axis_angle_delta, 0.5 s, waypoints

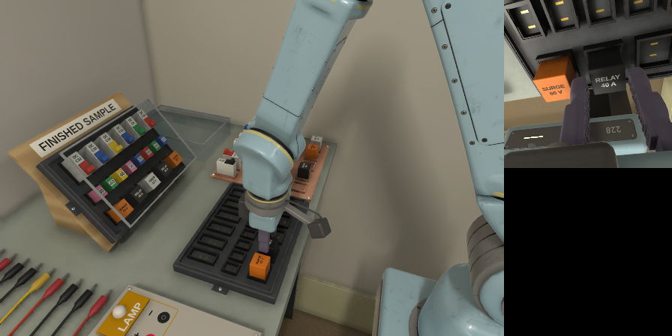R 389 -34 914, -1 1 -100, 2 -100 -1, 32. Base. Camera 265 350 1351, 30 -77 -57, -93 -37 1

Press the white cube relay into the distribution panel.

position: 0.3 -6.7 2.4; rotation: 0.00 0.00 -1.00 14.0
